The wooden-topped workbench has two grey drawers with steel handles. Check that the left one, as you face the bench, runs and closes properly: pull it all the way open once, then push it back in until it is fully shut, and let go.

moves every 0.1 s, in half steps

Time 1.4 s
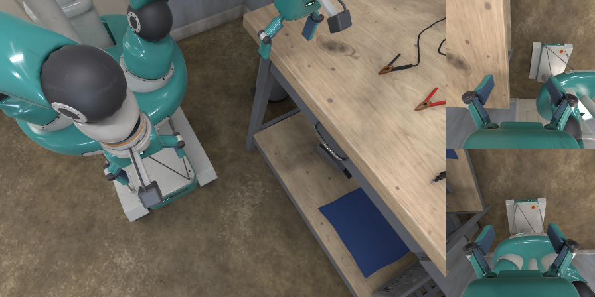C567 R466606290500600500412500453096e398535311 L531595353500600500412500453096e479527402

R500498500 L500498500
R500500500 L500496500
R500506500e500508500 Le498508500
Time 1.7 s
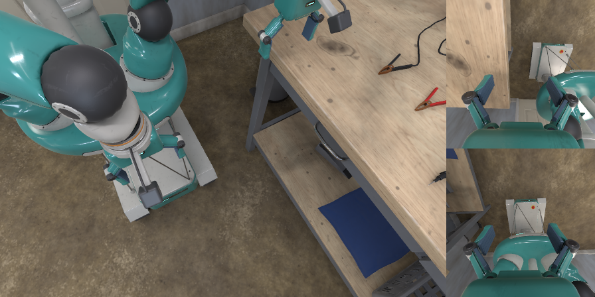C567 R466606290500600500412500453096e398535311 L531595353500600500412500453096e479527402

R498514502e500516500 Le498516502
R498520502e500524500 Le498524502
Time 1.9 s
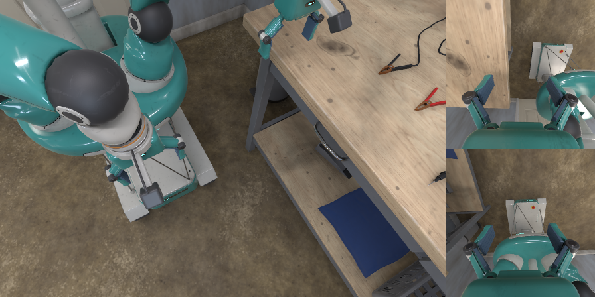C567 R465608291500600500412500453096e398536311 L531595353500600500412500453096e479528402

R500524500e500530500 Le498530502
R500530500e500536500 Le498534502
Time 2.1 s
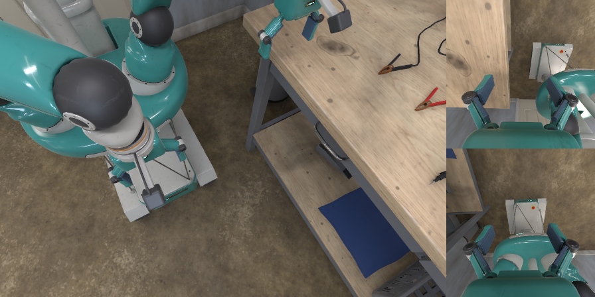C567 R465611291500600500412500453096e398540311 L531595353500600500412500453096e479531402

R500534500e500538500 L498496502e498538502
R500536500e500540500 Le500540500
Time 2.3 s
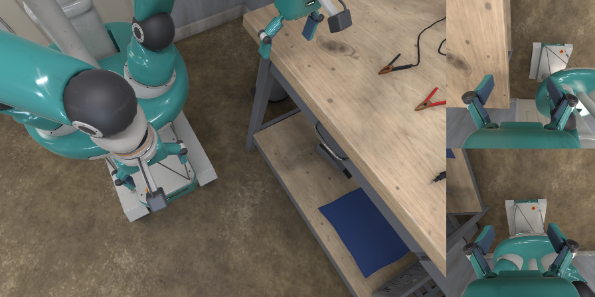C567 R466615290500600500412500453096e398544311 L531594353500600500412500453096e479536402

R500536500e500540500 Le502540498
R500534502e500536500 L500498500e502538498
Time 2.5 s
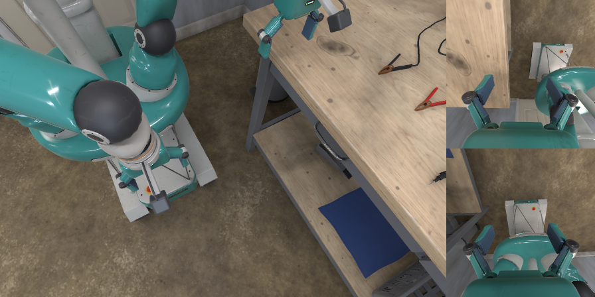C567 R466619290500600500412500453096e398548311 L531594353500600500412500453096e479540402

R500532502e500534500 Le504534496
R498526500e500528500 Le504530496
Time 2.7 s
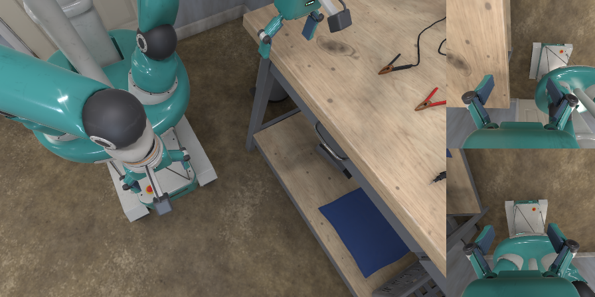C567 R466623291500600500412500453096e398552311 L531594353500600500412500453096e479544402

R498520500e500522500 L500500500e502524498
R500514500e500516500 Le502516498
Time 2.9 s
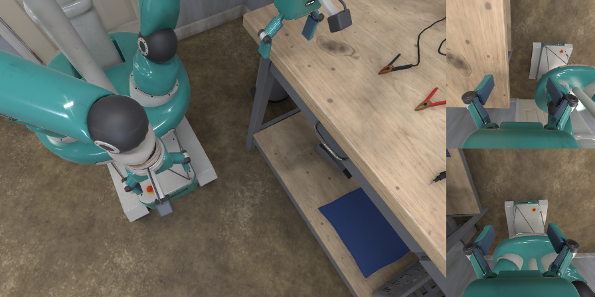C567 R465625290500600500412500453096e398555311 L531594353500600500412500453096e479546402

hold
hold
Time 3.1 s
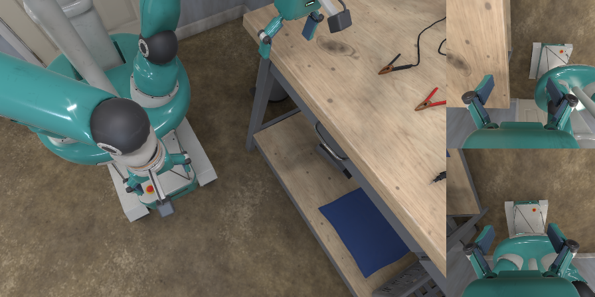C567 R466626290500600500412500453096e398556311 L531594353500600500412500453096e479547401

hold
hold
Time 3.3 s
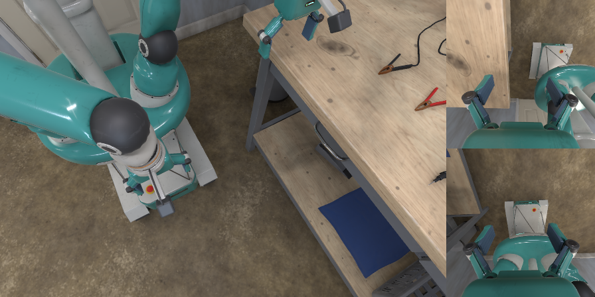C567 R466626290500600500412500453096e398555311 L531594353500600500412500453096e479547401

R490498501 L497500490502500496460
R480496500 L494504476505500490460
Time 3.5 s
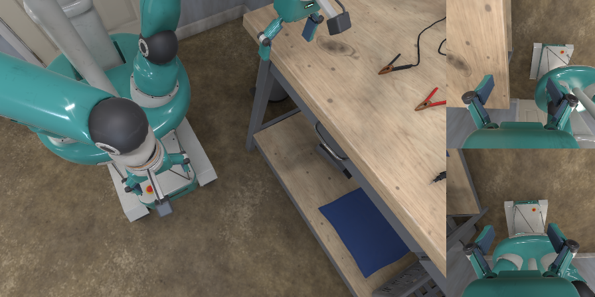C567 R464626291500600500412500453096e397555311 L531595351502600501412502453096e479547401

R462494499 L494514456512500479460
R448494498 L497526440516500471500
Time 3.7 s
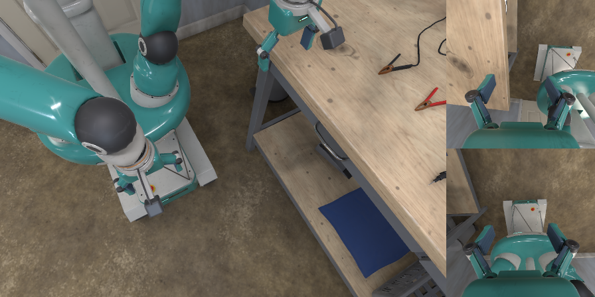C567 R460626290500600500412500453096e394554312 L530597346511599507413513453087e480547400

R442492499 L500536434517500466460
R442492499 L507542435517500466460
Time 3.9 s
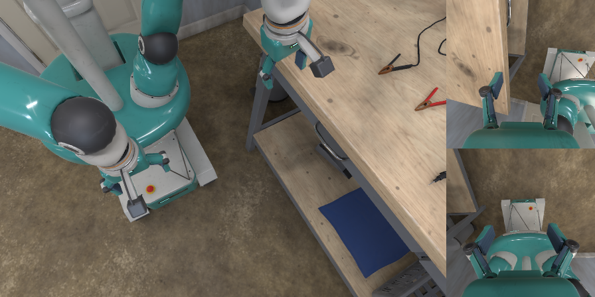C567 R453625290500600500412500453096e388551312 L530601339524596514415527455060e482548396

R442492499 L513548439515500467500
R442492499 L515550442515502469500
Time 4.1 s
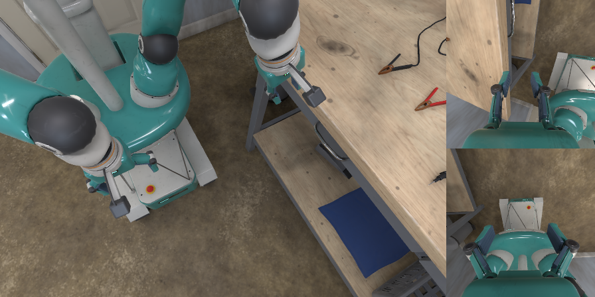C567 R447625290500600500412500453096e382549313 L532607332535591519419540457041e484548389

R442492499 L517552446517502468500
R442492499 L522554450517500466500
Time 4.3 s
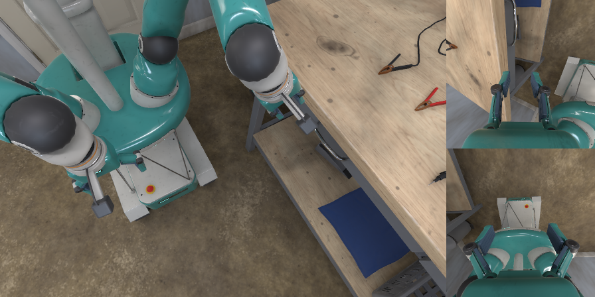C567 R440624290500600500412500453096e376548314 L534613326546585525425553460041e486549381

R440492499 L524556454517500466500
R440492499 L526556456515500467500
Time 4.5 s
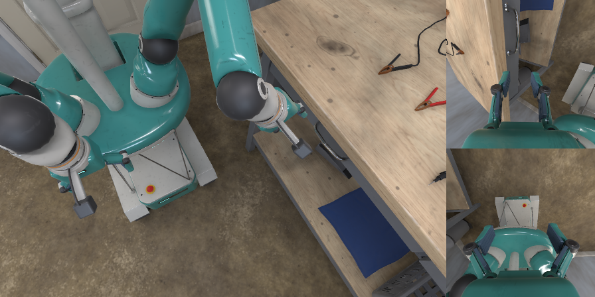C567 R434623290501600500412500453096e370547315 L537619321556577531432564464041e488552372

R442492499 L529556459515500467500
R444494499 L533556463517502466500
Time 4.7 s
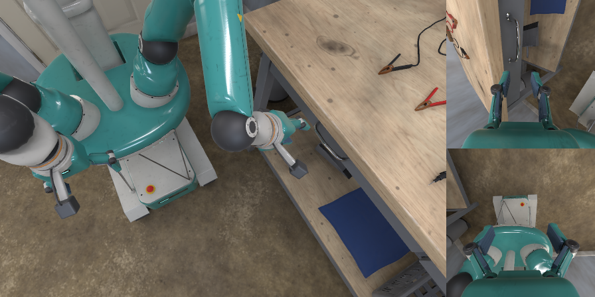C567 R428623290501600500412500453096e365546317 L540626316565567535441574468041e489556363

R446494499 L539556469517502466500
R450492500 L544556474517500466500
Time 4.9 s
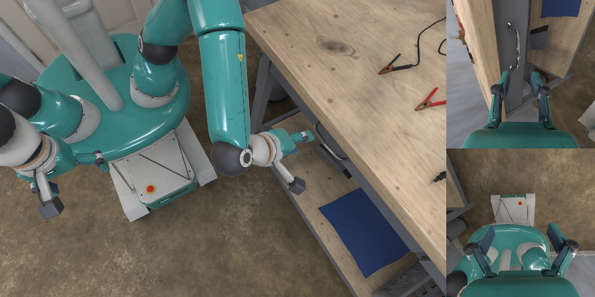C567 R422622289501600500412500453096e360546318 L545632313573556539451583474041e492561354

R458494500 L545548488516500471500
R468496501 L544538498514500475500
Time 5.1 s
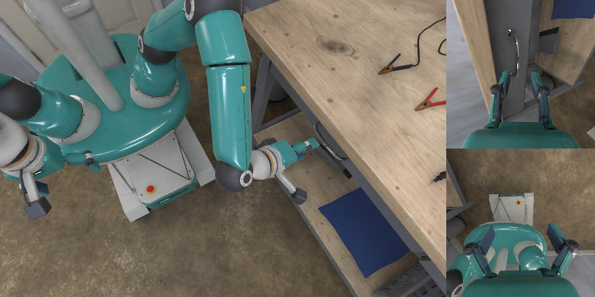C567 R417622289500600500412500453096e355546320 L550638312579545542460589479041e494567346

R480496502 L535522505508500481500
R488496499 L521512508505500488500
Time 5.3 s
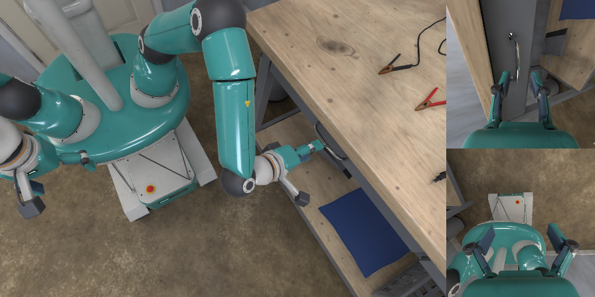C567 R416622289500600500412500453096e354546321 L553640312581539543466592481041e496572343

R494496501 L511502507
hold
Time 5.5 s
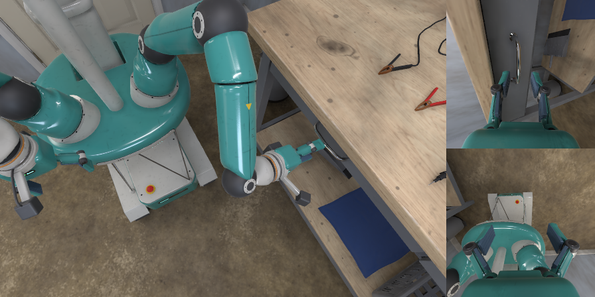C567 R415622289500600500412500453096e353546321 L554640313582538544467593482041e497573343

hold
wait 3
R498496500
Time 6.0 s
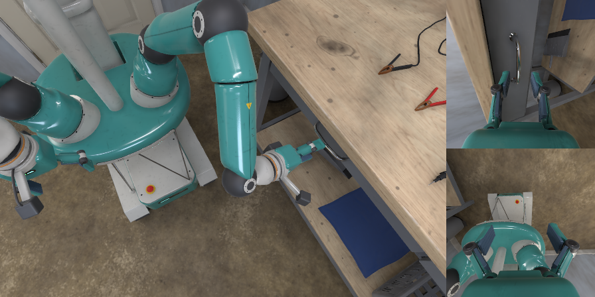C567 R415622289500600500412500453096e353546321 L554640313582538543467593482041e497573343

L498496502
hold
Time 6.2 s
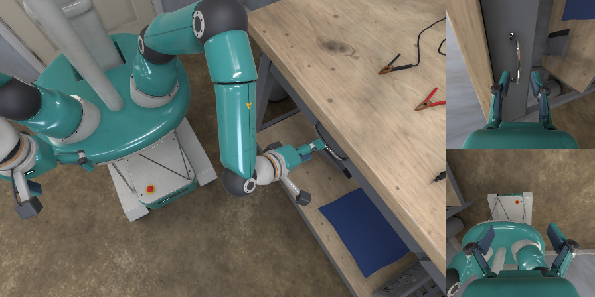C567 R415622289500600500412500453096e353546321 L554640313582538543467593482041e497573343

R500496502
L500496500
hold
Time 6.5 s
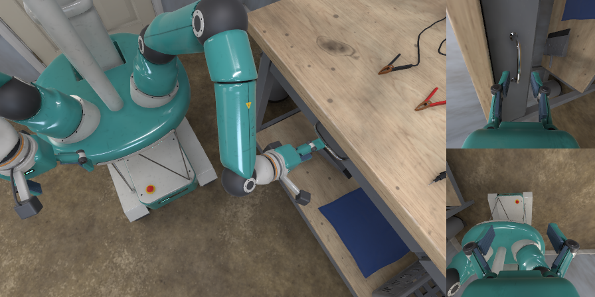C567 R415621289500600500412500453096e353546321 L554640313582538543467593482041e497572343

L511500507
L527506516
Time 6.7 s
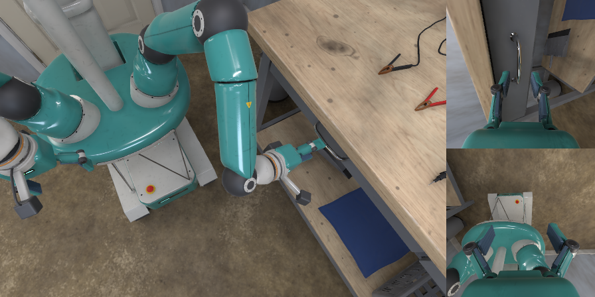C567 R415621289500600500412500453096e353546321 L555640313582538543467593482041e498572343

L542512524
L551514528
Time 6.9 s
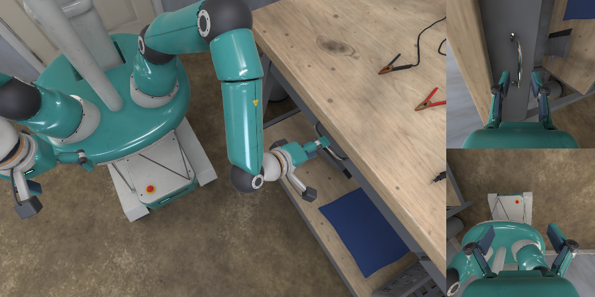C567 R415621289500600500412500453096e353546321 L559642316582538544467593482041e500573345

L546514526
L534512519
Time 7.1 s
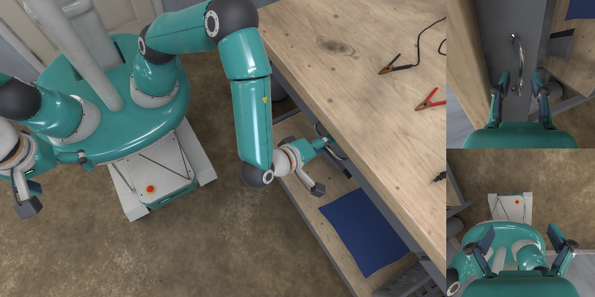C567 R415621289500600500412500453096e353546321 L565643319582538544467593482041e503575346

L521508512500502500460
L515504509
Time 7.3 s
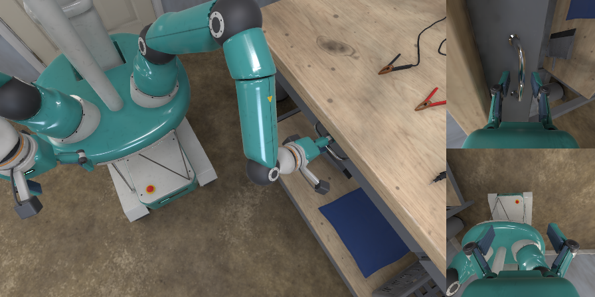C567 R415621289500600500412500453096e353546321 L567645320582538543467593482041e504575347

hold
L502498502
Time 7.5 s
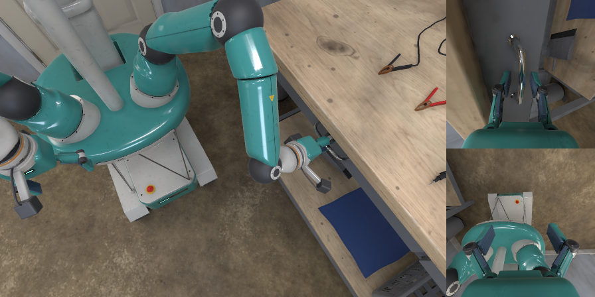C567 R415621289500600500412500453096e353546321 L568645321582538543467593482033e505575347

hold
hold
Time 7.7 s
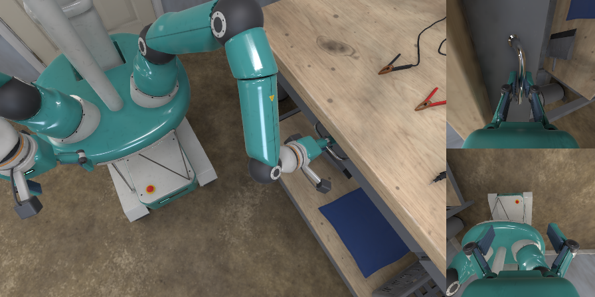C567 R415622289500600500412500453096e353546321 L568646320582538543466592482010e505576347

hold
hold
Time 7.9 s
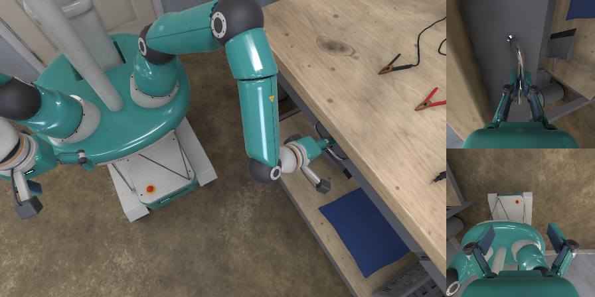C567 R415622289500600500412500453096e353546321 L568646320582538543466593483010e505576347

hold
L492494497
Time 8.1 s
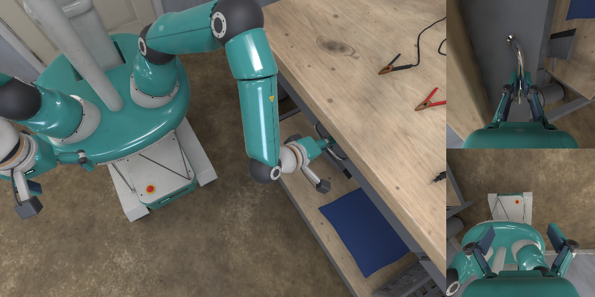C567 R415621289500600500412500453096e353546321 L568646320582538543466593483010e505576347

L477494490
L452494476498498502500
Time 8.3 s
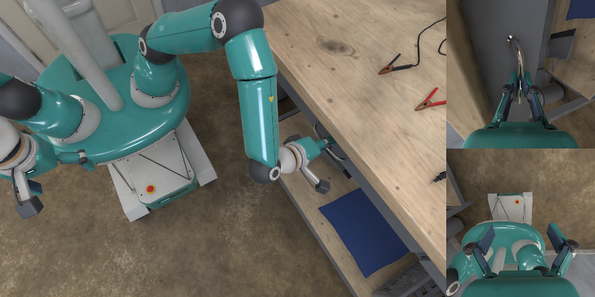C567 R416621289500600500412500453096e353546321 L567646320582538543466593483010e504575347

L427494462497498506500
L405496450493500513500
